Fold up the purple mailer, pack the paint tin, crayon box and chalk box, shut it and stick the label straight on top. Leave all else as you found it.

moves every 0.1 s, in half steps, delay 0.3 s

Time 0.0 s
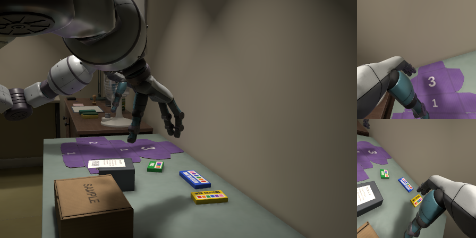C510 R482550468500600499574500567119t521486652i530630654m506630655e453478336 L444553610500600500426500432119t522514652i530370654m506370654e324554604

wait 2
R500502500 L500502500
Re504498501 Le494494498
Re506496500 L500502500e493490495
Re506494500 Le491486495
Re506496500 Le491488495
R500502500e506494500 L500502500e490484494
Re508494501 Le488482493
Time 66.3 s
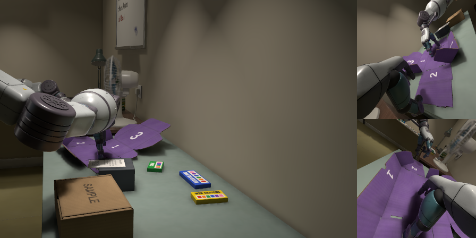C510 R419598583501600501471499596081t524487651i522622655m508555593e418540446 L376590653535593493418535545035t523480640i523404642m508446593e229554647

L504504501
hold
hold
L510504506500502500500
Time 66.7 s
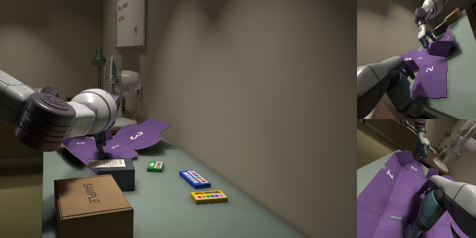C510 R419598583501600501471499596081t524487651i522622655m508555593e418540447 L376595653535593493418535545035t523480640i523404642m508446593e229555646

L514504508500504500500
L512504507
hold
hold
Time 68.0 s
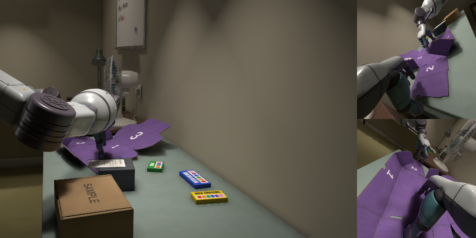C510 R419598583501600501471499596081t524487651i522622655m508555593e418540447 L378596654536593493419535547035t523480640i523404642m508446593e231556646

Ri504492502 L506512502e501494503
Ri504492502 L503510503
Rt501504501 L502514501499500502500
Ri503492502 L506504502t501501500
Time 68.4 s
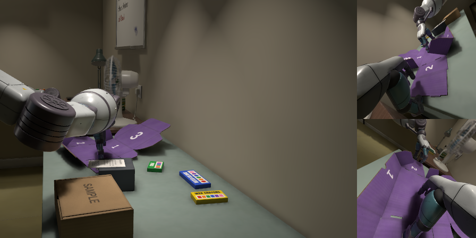C510 R419598583501600501472499596081t524487650i522622655m508555593e418540446 L378597654536593493419535547035t523480640i523404642m508446593e231556646

L506504502
hold
L503504503
Rt501504501
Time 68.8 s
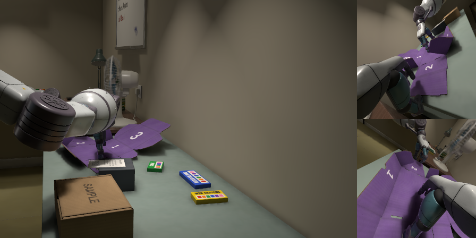C510 R419598583501600501472499596081t524487651i522622655m508555593e418540446 L378598654535593493419534547035t523480640i523404642m508446593e232556646

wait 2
L504506500
Ri503493502 L506506496
L508506495
L508506495
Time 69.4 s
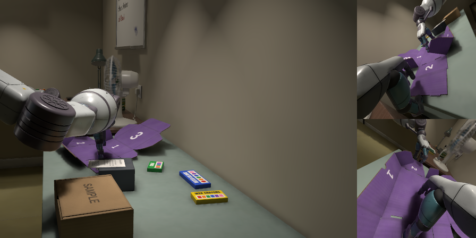C510 R419598583501600501472499596081t524487651i522622655m508555593e418540447 L378598654535593493419534547035t523480640i523404642m508446593e231556646

L508506497
Ri503494501 L508506497
L510506495
Ri503495501 L511506494
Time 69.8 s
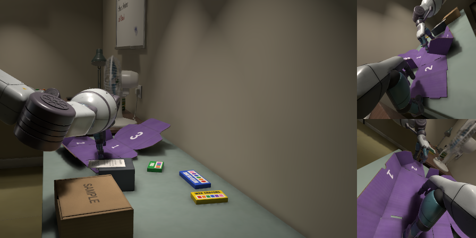C510 R419598583501600501472499596081t524487651i522622655m508555593e418540447 L379598652535593493418534547035t523480640i523404642m508446593e232556646

L512506492
L503506503
Ri504494502 Lt501497499
Ri504493502
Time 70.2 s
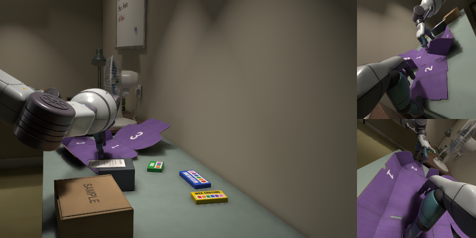C510 R419598583501600501471499596081t524487651i522622655m508555593e418540446 L379597652535594493418534547037t522482640i523404642m508446593e232556646

Lt501498500
Ri503492502
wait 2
L507500498t501498499
Ri503491502 L508494495
L509484493t502498499
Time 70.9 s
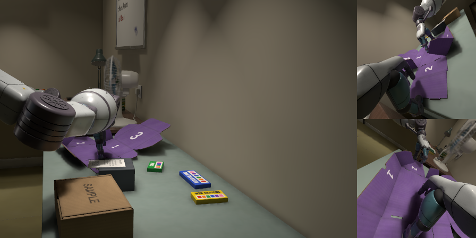C510 R419598583501600501471499596081t524487651i522622655m508555593e418540447 L379597652535593493419534547035t523481640i523404642m508446593e232556646

R496548494 L512472492
L513460488497498501500
L517452483
Ri504491502 L523442473
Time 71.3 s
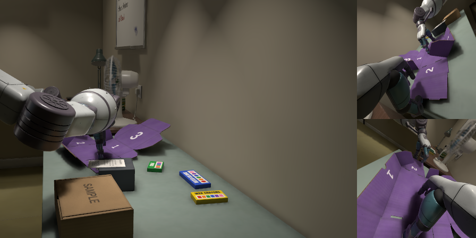C510 R419598583501600501471499596081t524487651i522621655m508555593e418540446 L379593652535593493419534547036t522481640i523404642m508446593e232555647

L529432464498500499500t503497499
L537428450
L545428438e535482514
L550438432497496501500t502499499
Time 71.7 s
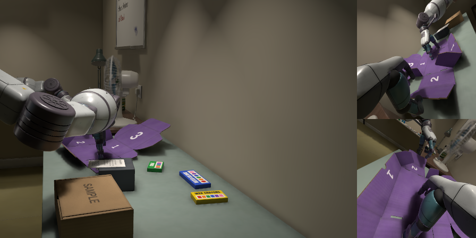C510 R419598583501600501471499596081t524487651i522622655m508555593e418540446 L382580647535594493418534546035t523480640i523404642m508446593e234551649

L552448432495490502500
L551466440488480504500t501500500
L545480455484472507500
L536494473482468508500
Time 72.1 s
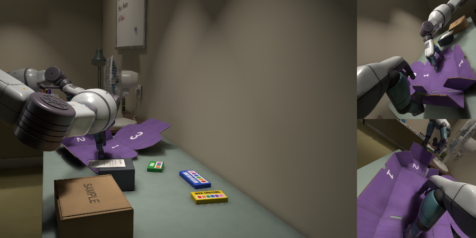C510 R419598583501600501472499596081t524487651i522622655m508555593e418540446 L391566632534594492416534543033t524479639i523404642m508446593e243549651

L530500488480468507500t500501501
L527506496480468507500
Ri503490502 L524508499479470509500
L522510498479470509500
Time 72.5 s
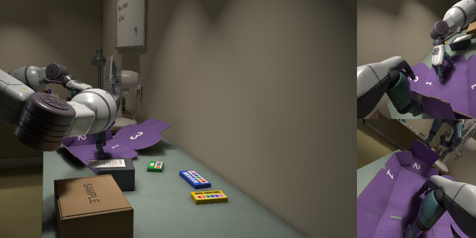C510 R419598583501600501472499596081t524487651i522622655m508555593e418540447 L399563625531594487408533519035t524480639i523404642m508446593e250551649

L522510498479468509500t500499500
L521516495478468507500t499499500
Rt500504501 L520520493478470502500
L516524491478470500500
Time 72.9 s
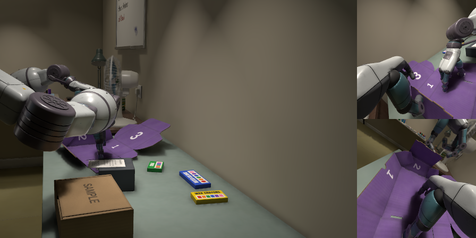C510 R419598583501600501472499596081t524487651i522622655m508555593e418540446 L402563624529593479404528493036t524481640i523404642m508446593e254555646

L517526489478470500500
L516534487477470499500
L517540483477472498500
L518550481481476499500
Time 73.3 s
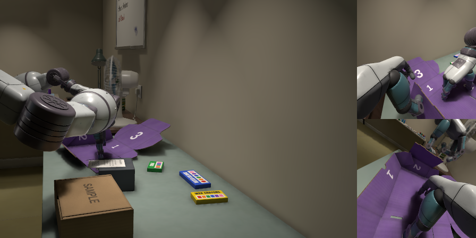C510 R419598583501600501472499596081t524487651i522621655m508555593e418540446 L405567622533589470408523467035t523480640i523404642m508446593e256563640

L518554481486482499500
L515542489492490499500t500501500
Rt501504500
hold
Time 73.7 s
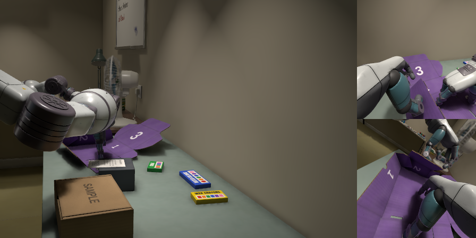C510 R419598583501600501472499596081t524487651i522622655m508555593e418540446 L409575617541584463416518449034t523479640i523404642m508446593e256573630

Lt499501500
Rt503504501
Rt502504501 Lt499502501i500500501
L497498514503500503500t497507507i498496506
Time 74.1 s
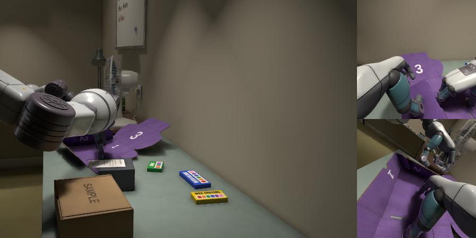C510 R419598583501600501472499596081t524487651i522622654m508555593e418540446 L409576616541583463417518447035t524480639i523404642m508446593e256574629

L487482529505500508500t496507510i498493512
L470468549509498510500t495507512i499490511
L453460565510498513500t497507508e470454550
L439462573508500512500t499507505i500492502e456448554
L437462574506500511500t501506501e447450548
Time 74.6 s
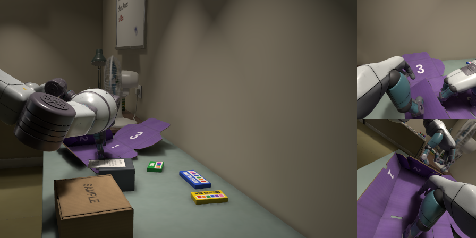C510 R419598583501600501471499596081t524487651i522622654m508555593e418540447 L406573620539585465417516447044t521486647i521397651m508446593e255571633

L446458545504504512500t503506500
L463442507503510514500
L484446459503516514500
L499466420501518513500
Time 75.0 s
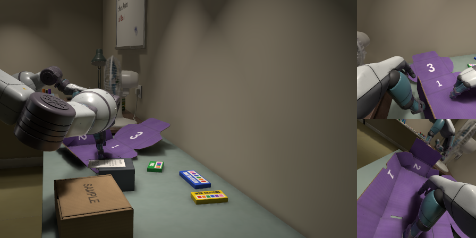C510 R419598583501600501471499596081t524487651i522622654m508555593e418540446 L392564635532590471416513447056t519493654i521388655m508446593e245560643

L505490399499520513500
L506504395498518510500
L506512395499518508500
L504516394500518506500
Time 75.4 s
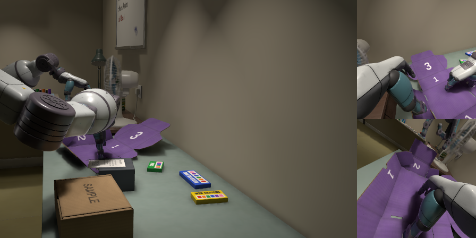C510 R419598583501600501471499596081t524487651i522622654m508555593e418540447 L388555624521593470410506457060t521497653i521387655m508446593e251556646

L503532405499516508500
L499556420496512509500
Rt501504501 L495582447496508509500e493528478
L492600476496502509500
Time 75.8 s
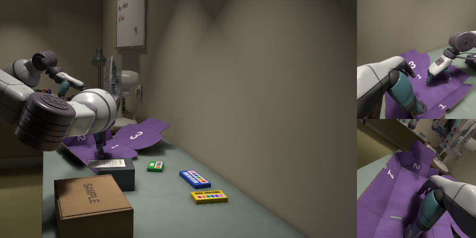C510 R419598583501600501471499596081t524487651i522622654m508555593e418540447 L387557600512594468405502469060t521497653i521387655m508446593e259560642

L495608496495500509500
L499608508492500510500
L512590537490500509500
L528566567489498506500
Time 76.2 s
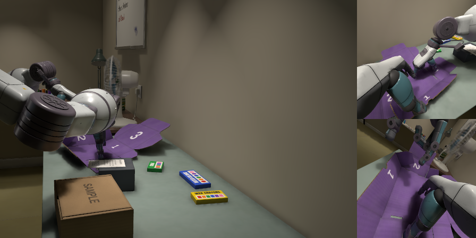C510 R419598583501600501471499596081t524487651i522622654m508555593e418540447 L385574590504594466404494473060t521497653i521387655m508446593e256566637

L528548571492498505500
L518540552
L509528527497500501500
L505514510t498498500
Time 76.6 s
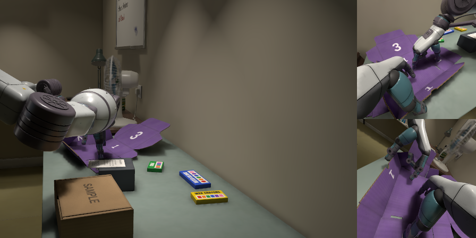C510 R419598583501600501471499596081t524487651i522622654m508555593e418540446 L388591599499591459404487474062t523499653i521387655m508446593e254568636

hold
Li500499500
hold
L503510503
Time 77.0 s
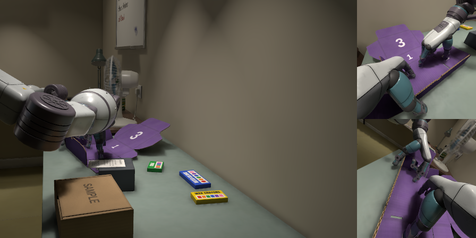C510 R419598583501600501471499596081t524487651i522622654m508555593e418540447 L388594603498590457405486474061t522498653i521387655m508446593e253568636

L503516503
L504520501
L502524501t499498500i500499499
L502526501
Rt502504500 L500526500
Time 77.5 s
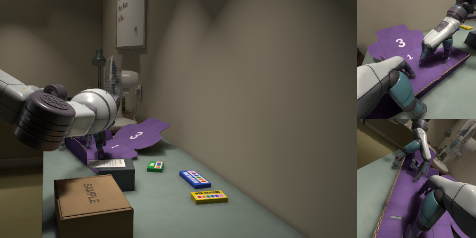C510 R419598583501600501471499596081t524487651i522622654m508555593e418540447 L388595604499591458404487474061t521498653i522387655m508446593e253568635

hold
L503524499i498499500
Rt504504501
Rt502504501 Lt499500501i497500501
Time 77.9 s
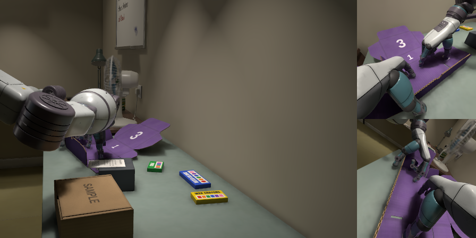C510 R419598583501600501472499596081t523487651i522622654m508555593e418540447 L388595604501591459404489473060t521497653i523386654m508446593e251569635

hold
R498542495t499514504i501489502 L503526499
R502520494499502504500t498516503i500491501 L504530500t500501500
R507492492499506504500t498519503i500489501 Lt501497500i499503500m500500499
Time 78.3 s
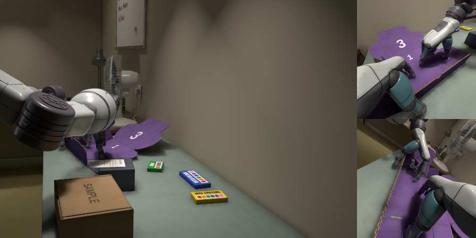C510 R419598583501600501471499596081t524487651i522622654m508555593e418540447 L388595603502591459404490473061t521498654i522387655m508446593e251569635

R518454492499512504500t500517501i501486500 Lt501491500i500509500m500500496
R530428490499518504500t500511500i500490500 L499528497498500512500t501484500i500514500
R541436484496526505500t500508499i500491496 Lt501489500i500510500m500500496
R547460478495532507500t500508494i500491491 Lt500493500i499510500m500500496
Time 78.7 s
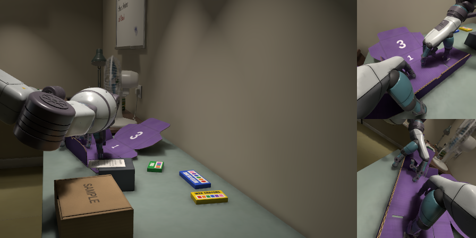C510 R420593581499600499476500597058t522504654i522611655m508555593e419538445 L389595604503591459404491473057t521496654i523390655m508446592e251569635

R552470475495536507500t501511487i500494493 L496528494t500498500m500500496
R554472476493536506500t501506492i501496492 L496530494t499500500i499508500m500500496
R554472476493536506500t499499500i501497494e507474483 Lt499502500i498507500m500500496
R552474477493534506500t500500498i501498495e507474483 L495530496i498506500m500499498
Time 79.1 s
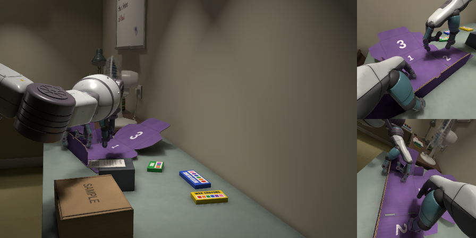C510 R429582577495600497499503600040t522516648i522599647m508555593e420532440 L389595604503591459404491473047t522486654i523391655m508446586e251569635

R552478477494534504500t502505489i502496492 Lt500502500i498505500m500500501
R548484482496536505500t501502495i500500499 Lt500502500m500500503
R537500488496536505500t500500498i500501501 Li498504500m500500504
R527514496499536504500 Lm500500504
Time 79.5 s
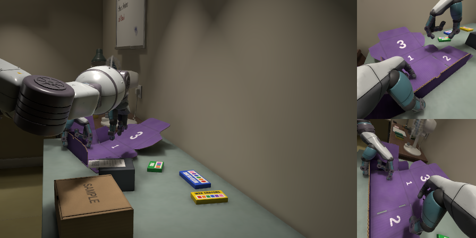C510 R440575571490599495525508597035t523519642i523595640m508555593e421527437 L389595604503591459404491473050t521488654i523391654m508445583e251569635

R519526501499536504500 Lt500501500
R516530502499534504500 Lm500500503
R518530503497534503500
R518530503497536503500 Lm500500502
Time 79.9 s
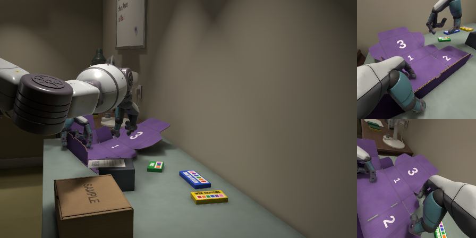C510 R446577570485599497550510586036t523519640i523596641m508555593e421528436 L389596604503591459404491473052t522490654i523390654m508446588e251569635

R518530505499536504500
R518530505499536502500
R519530505499536502500e498512516
R521530508499536504500
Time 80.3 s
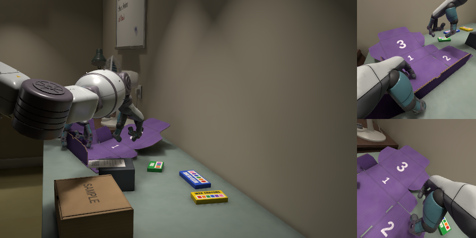C510 R450582570481598500571513570036t523519640i523596641m508555593e420531438 L389596604503591459404491473053t522491653i523390654m508446590e251569635

R521530506497534503500 Lm500500501
R521532506497534503500
R521530508499536504500
R521528506499534504500
